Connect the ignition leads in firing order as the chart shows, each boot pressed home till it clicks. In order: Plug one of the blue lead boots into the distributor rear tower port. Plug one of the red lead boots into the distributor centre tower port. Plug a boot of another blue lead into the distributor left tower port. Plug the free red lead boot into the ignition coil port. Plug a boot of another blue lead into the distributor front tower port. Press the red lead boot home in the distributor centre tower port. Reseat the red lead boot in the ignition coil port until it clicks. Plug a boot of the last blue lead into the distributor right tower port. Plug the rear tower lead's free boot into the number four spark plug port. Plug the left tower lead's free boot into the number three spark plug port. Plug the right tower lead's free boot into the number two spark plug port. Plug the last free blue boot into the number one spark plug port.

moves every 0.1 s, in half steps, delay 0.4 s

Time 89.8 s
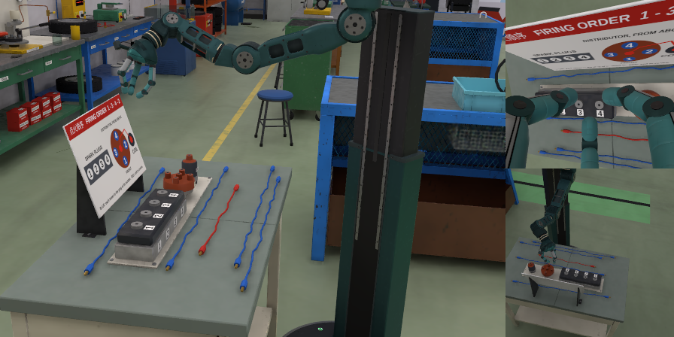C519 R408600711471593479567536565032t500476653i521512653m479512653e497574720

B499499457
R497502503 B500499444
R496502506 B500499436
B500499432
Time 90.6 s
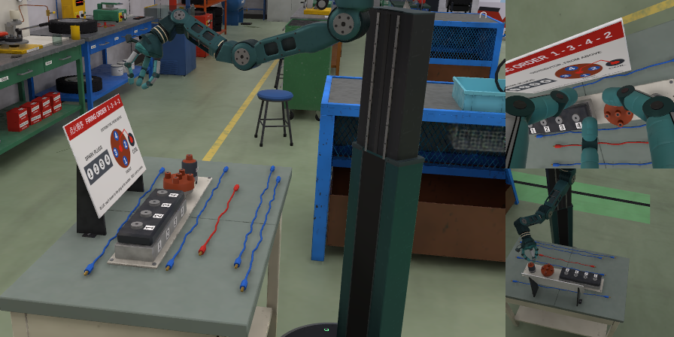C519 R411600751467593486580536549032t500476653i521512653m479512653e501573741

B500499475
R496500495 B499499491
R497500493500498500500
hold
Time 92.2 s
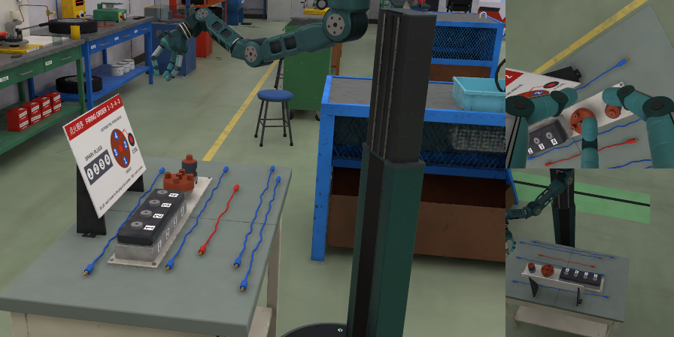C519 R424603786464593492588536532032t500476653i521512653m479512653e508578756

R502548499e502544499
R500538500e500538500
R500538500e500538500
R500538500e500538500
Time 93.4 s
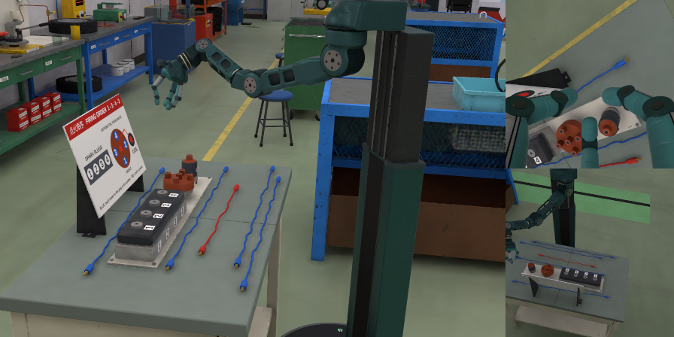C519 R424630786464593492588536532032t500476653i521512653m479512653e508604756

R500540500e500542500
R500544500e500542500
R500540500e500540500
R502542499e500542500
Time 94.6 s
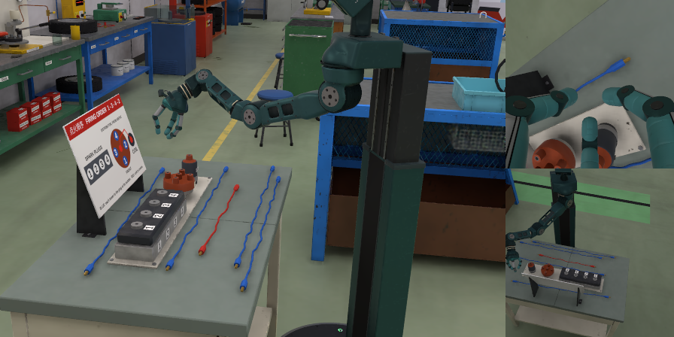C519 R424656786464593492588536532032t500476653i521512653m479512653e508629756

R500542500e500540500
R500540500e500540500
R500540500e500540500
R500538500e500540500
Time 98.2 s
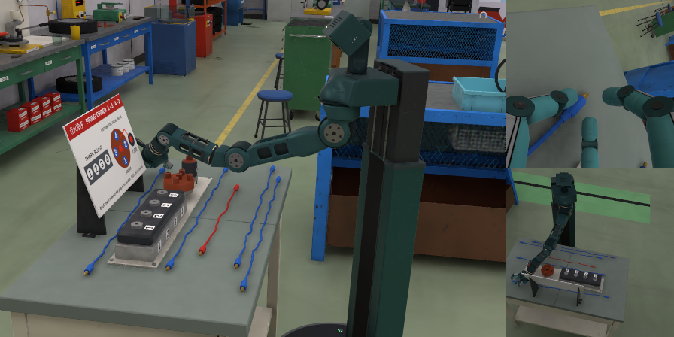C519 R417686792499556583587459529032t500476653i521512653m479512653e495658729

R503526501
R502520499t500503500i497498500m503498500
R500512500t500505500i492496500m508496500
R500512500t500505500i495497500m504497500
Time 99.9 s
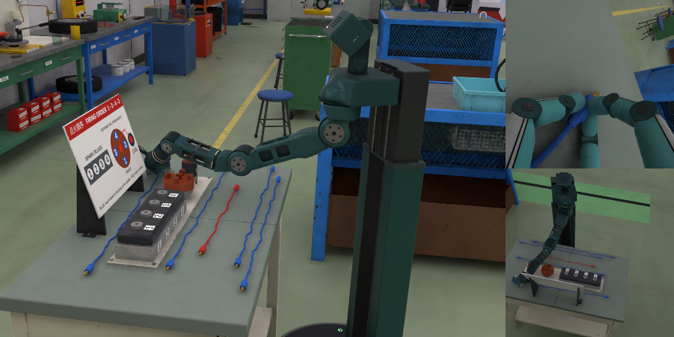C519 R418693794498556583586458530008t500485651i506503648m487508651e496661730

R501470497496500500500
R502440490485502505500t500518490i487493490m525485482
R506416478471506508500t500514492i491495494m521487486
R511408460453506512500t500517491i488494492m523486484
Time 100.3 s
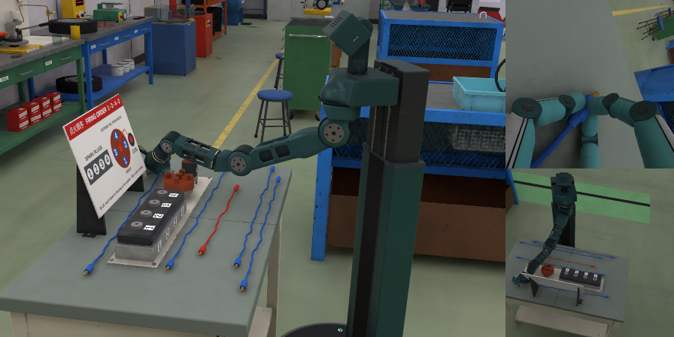C519 R418693794498556583586458530007t500485651i505503647m487508651e496661730

R513406444441502515500t500519489i486492489m526484481
R516402436437500516500t500520488i485491488m527483479
R519400433439498515500i485492489m527483480
R522406425440496513500m527483480
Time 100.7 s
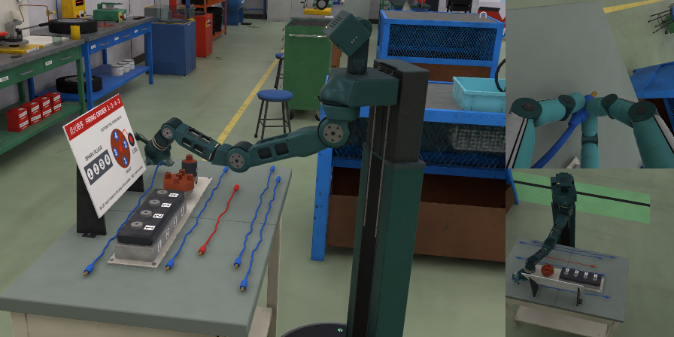C519 R419682791498565576588465533007t500485651i504502647m487508651e495657732

R526418415439496511500m527483480
R527446401440492507500m527483480
R527476392437488501500m527483480
R527502390436486493500m526482480
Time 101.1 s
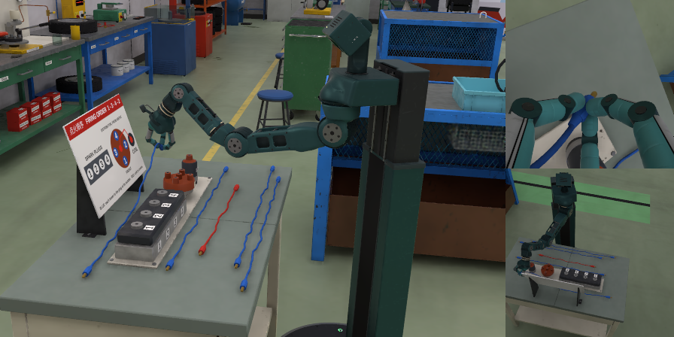C519 R422662777488590541590493543007t500485651i504502647m487508651e494646739

R525524397435486487500m526482479
R522544414442488486500t499520488m526482479
R518556436453490488500t499520488m526482479
R511554465473494492500t499520488m526482479
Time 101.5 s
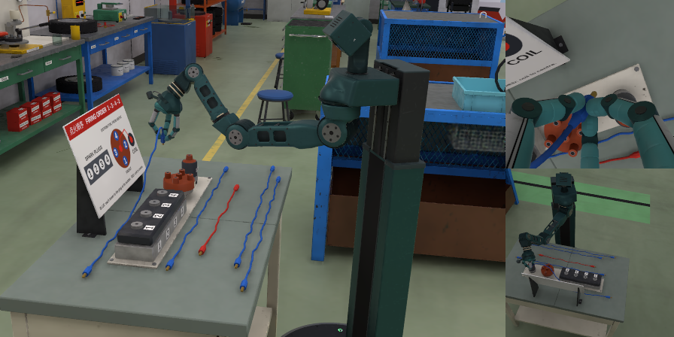C519 R428650752482598492586520546007t500485651i504502647m487508651e496644744

R503542488t499518490i488494492m524483482
R501522497497500499500t499514493i493497496m518486487
Rt499514493i493497496m518486487
Rt499514493i493497496m518485487
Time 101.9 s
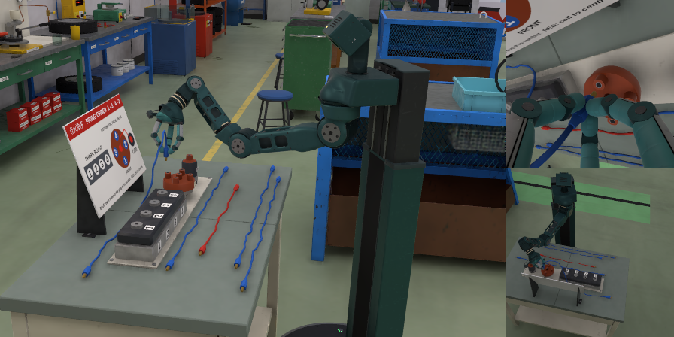C519 R433659734492589455585530544007t500485651i504502647m487508651e499654743

Rt499514492i493497496m518485487
Rt499514492i494497496m518485487
Rt499514493i494497497m518485488
R500502500t499514493i494497497m518485488
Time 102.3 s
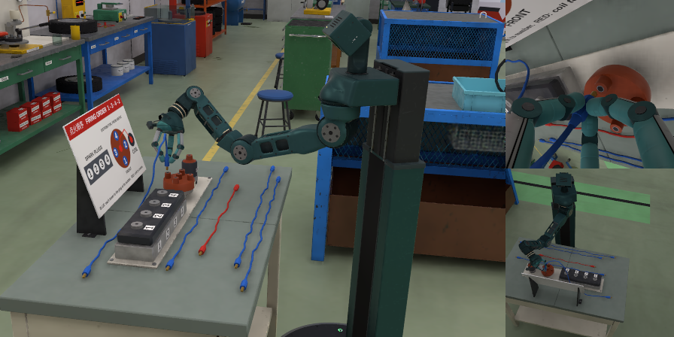C519 R433663733493588453585530544007t500485651i504502647m487508651e499656743

Rt499514493i494497497m518485487
R501506502498500501500t499514493i494498497m518485487
R502508504t499513493i495498497m517485487
R501510502t499513493i496498498m517485488
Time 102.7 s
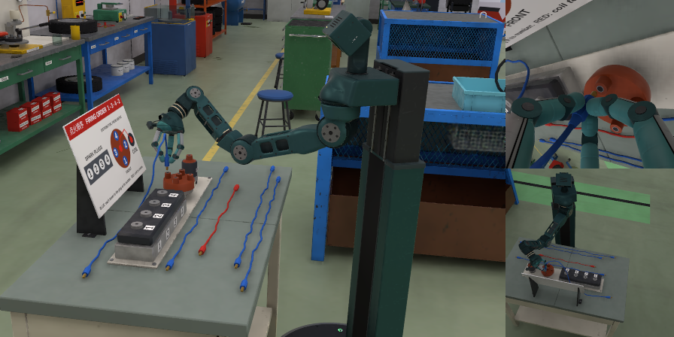C519 R433663733493588453585530544007t500485651i504502647m487508651e499656743

R500512500t499513493i496499498m517485488
R500512500t499513493i497499498m516485488
R500510500t499513494m516485488
R502510499t499513493i497499499m516485488
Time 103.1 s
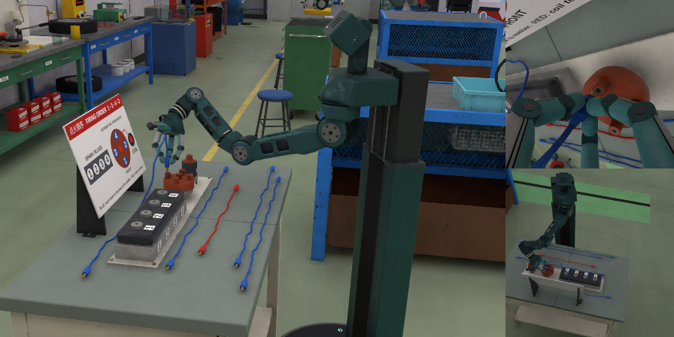C519 R433665734493588452585531544007t500485651i504502647m487508652e500657743

Rt499515492i494498497m519483486
R497508499t499517490i492496495m521482483
R497506499t499519489i490495494m524481481
Rt499519489i490495494m523481481
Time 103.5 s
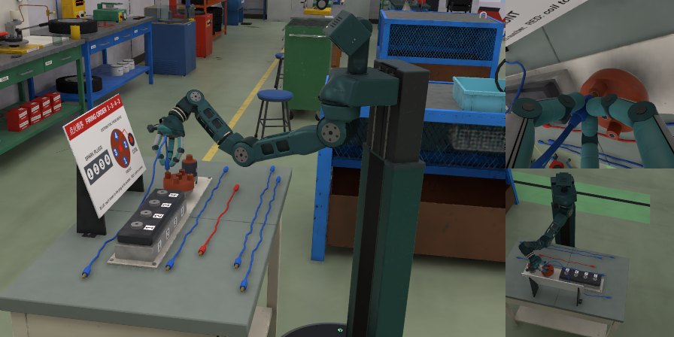C519 R433666734493588452585531544007t500485651i504503647m487508652e500658743

Rt499519489m524481481
Rt499519488m524481480
Rt499519488m524480480
R499506498t499520488m524480480
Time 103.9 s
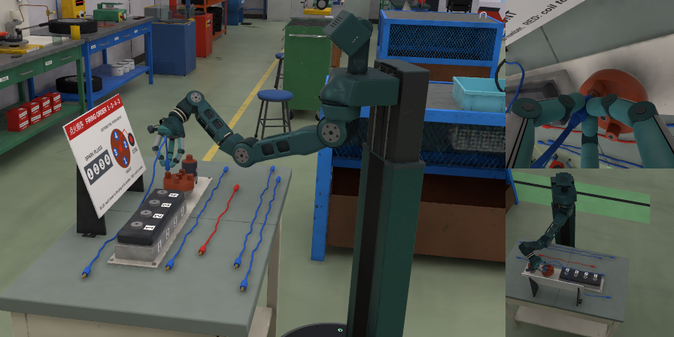C519 R433667734493588452585531543007t500485651i504502647m487508651e501658743

Rt499520488i489494493m525480479
R499510498t499521487i488494492m526479478
R498516496t499521488i489494493m526479478
R498520496t499521488m526479478
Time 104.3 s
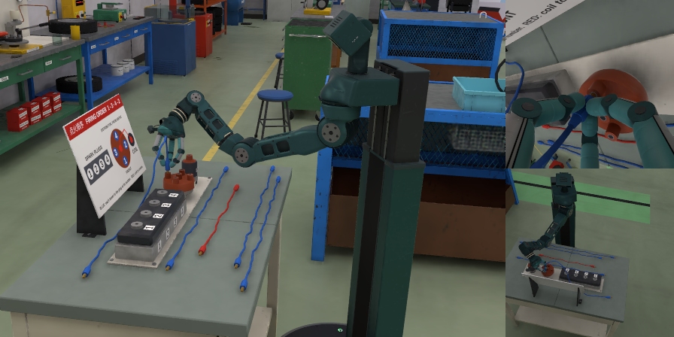C519 R433667734493588452585531544007t500485651i504502647m487508651e501658743

R498520496t499521487i489494493m526479478
R498524496t499521487i489495493m525479478
R498528494t499521487i489495493m526479478
R498530494t500520489i483490486m528484480
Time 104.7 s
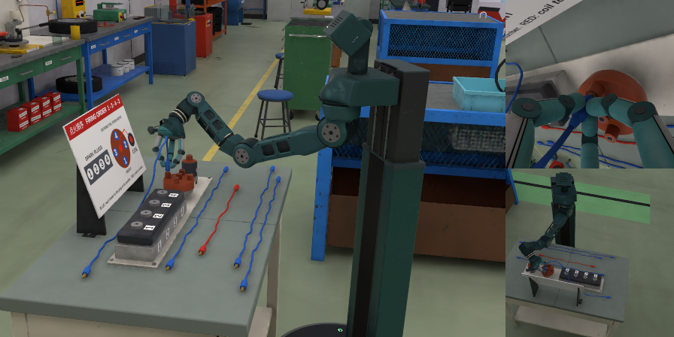C519 R433668734492588452585531543007t500485650i504502647m487508651e501659743

Rt500521488i482490485m528484479
R497518497m529483478
R497510497
R497502497
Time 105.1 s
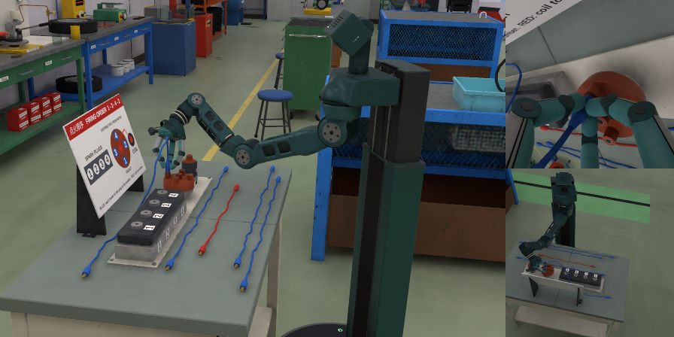C519 R433670734492587452584532543006t500485650i504502646m487508651e502660743

R497496497i482489485
R499494498
R499494498
Rm528484479
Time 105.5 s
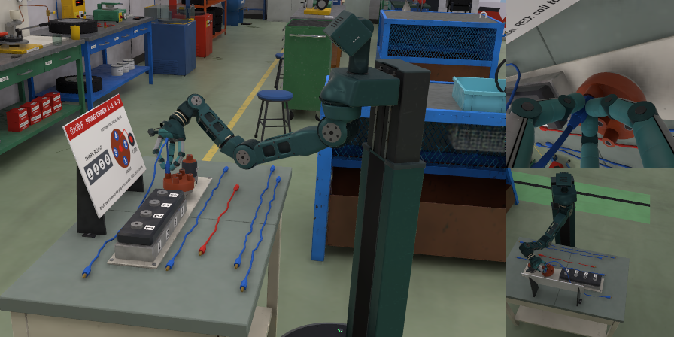C519 R433670734492588452585531543006t500485650i504502647m487508651e501660743

hold
hold
R500498500t500513493i489493491m518490489
R500502500t500502499i498499499m503498499
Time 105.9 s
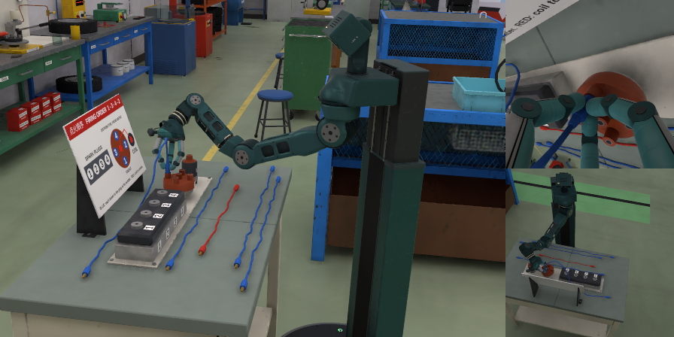C519 R433670734493588452585530544007t500485651i504502647m487508651e501660743

Rt500499500i501500500m499500500
Rt500499500i502501500
Rt500499499i503502500m499501499
Rt500499499
Rt500499500
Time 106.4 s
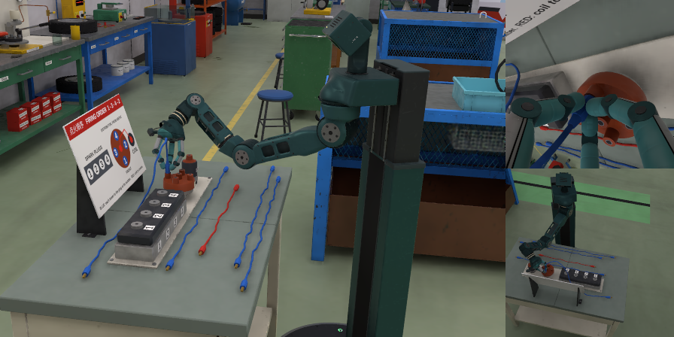C519 R433669734493588452585531544008t500484651i504502647m486508652e501660743

R500498500t500499500
R501486506
R500472509501498502500t500501500
R497460499508484508500t500502500
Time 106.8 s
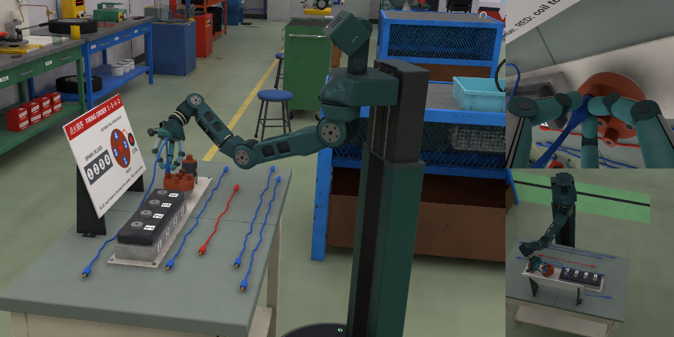C519 R433670734493588452585531544013t500482650i507504647m484509651e501660743

R491454480515468515500t500498500i503502501m497502500
R479456442520458522500t500495501i509505503m496502501
R469458409524456525500i511506504m496502501
R470444400521464519500t500496501i509505503
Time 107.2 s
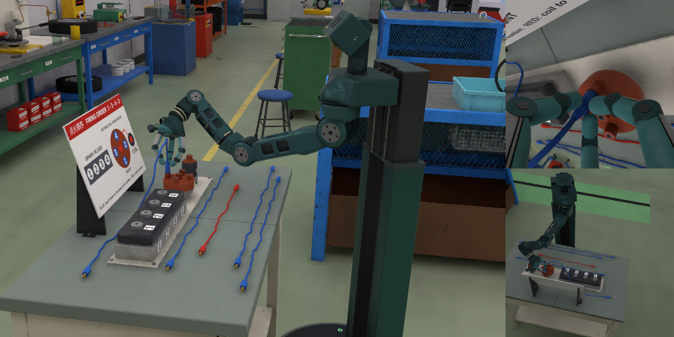C519 R433664735493588454582532548013t500482651i507504647m484509651e500655744

R475432402516474513500t500498501i506504503m498501501
R483438401513478510500
R488456392511474510500t500499501
R491486384510466513500i501501500
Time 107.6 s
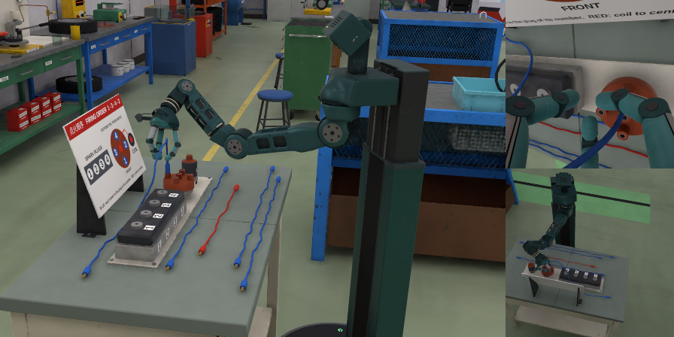C519 R427654719491594466557533575027t500477651i517510651m480511652e492646734

R493514383511460515500
R498534394509456516500
R499542413507456517500
R500538445505470511500
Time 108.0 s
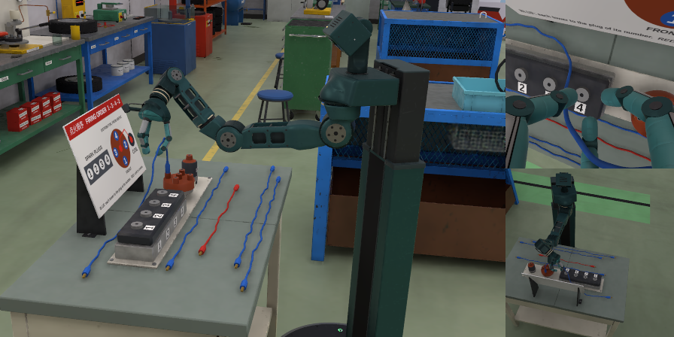C519 R424644699489596473541529586031t500476653i520512652m479512653e487638723

R501530473502484506500
R500516491
R499504498
hold
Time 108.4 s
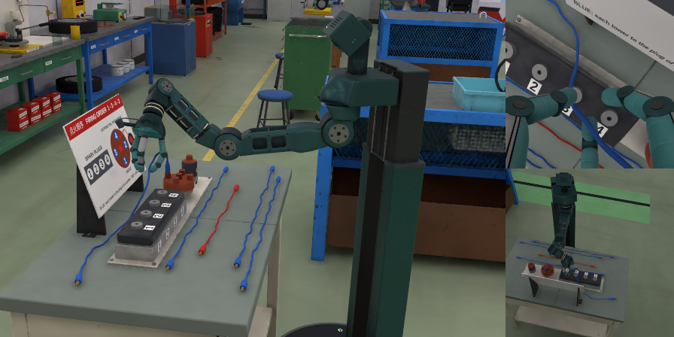C519 R423652677486596476509526596032t500476653i521512652m479512653e486640708

hold
hold
R501496502
R501490502e500490500
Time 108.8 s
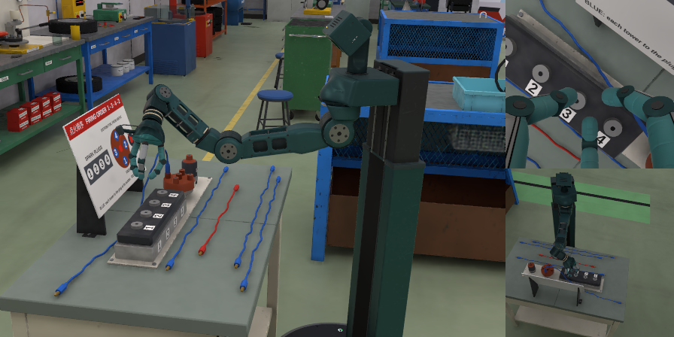C519 R423655675486596476504525597032t500476653i521512652m479512653e486642706

R500482500e500482500
R500474500e500474500
R500468500e500468500
R500460500e500460500
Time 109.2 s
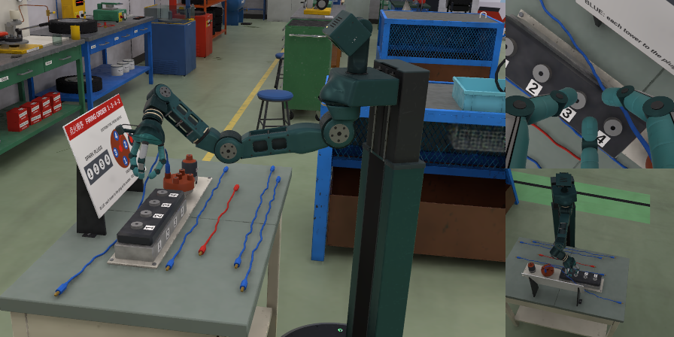C519 R423654675486596476504525597032t500476653i521512652m479512653e486641706

R500454500e500456500
R500450500e498452501
R502456499e500458500
R500458500e500460500
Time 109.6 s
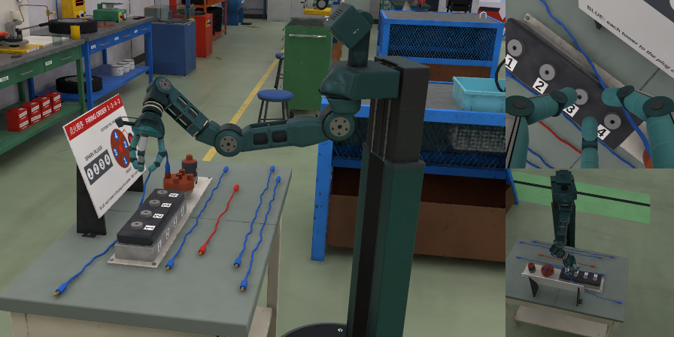C519 R423648675486596476504525597032t500476653i521512652m479512653e486636706

R500466500e500466500
R500466500e500466500
R500466500e500464500
R500462500e500460500
